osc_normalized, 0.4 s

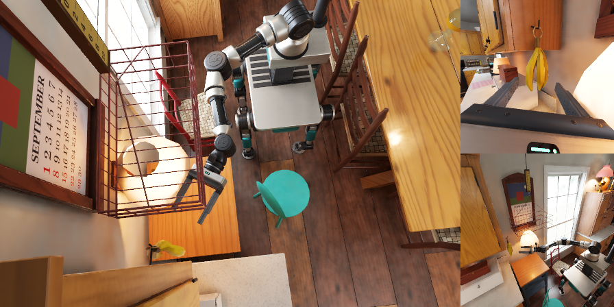R 736 -487 326, 83 -56 -1, -55 -81 -18, 98. Camera 889 -313 1449, -30 -1 -95, 10 99 -4

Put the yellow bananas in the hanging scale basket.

[0.379, -0.203, 0.053, 0.000, 0.000, 0.000, -0.53]
